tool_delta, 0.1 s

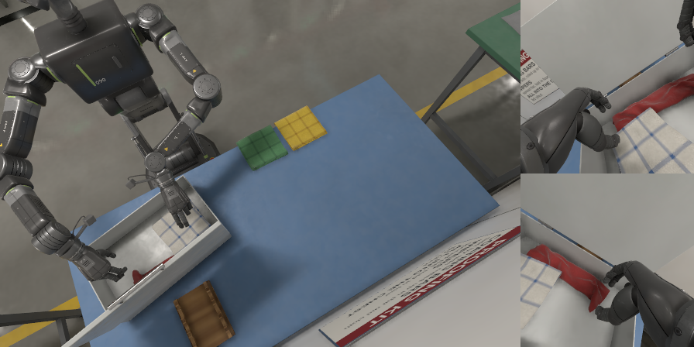R -539 987 95, 11 99 9, 65 0 -76, 48, tips 15 16 124, 23 78 125, 6 78 125, -10 40 66, -21 39 59. L -352 1018 254, 6 94 -34, -53 31 78, 53, tips 14 -13 125, 24 -81 125, 6 -81 126, -10 -40 66, -21 -39 59. Base. Camera 2019, -6 92 38, 100 6 0

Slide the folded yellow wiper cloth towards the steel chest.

R500500500500500500501t500501500i500500500m500500500r500500499l501500500 L487517466501499505501t500500500i500500500m500501500r500499499l500500500 B500500500
